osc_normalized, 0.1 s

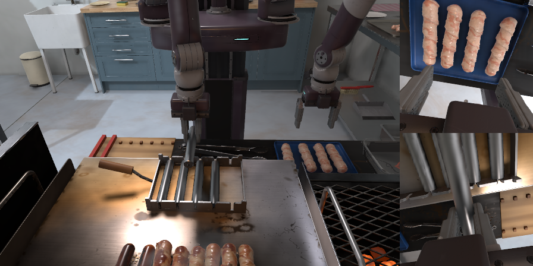R 390 -66 191, -1 -1 -100, 0 -100 1, 23. L 228 310 136, 0 0 -100, 1 -100 0, 94. Base. Camera 1025 13 625, -83 -8 -55, -7 100 -3

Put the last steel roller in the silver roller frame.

[0.081, 0.125, -0.018, 0.000, 0.000, 0.000, 1.00, 0.000, 0.000, 0.000, 0.000, 0.000, 0.000, -1.00, 0.000, 0.000, 0.000]
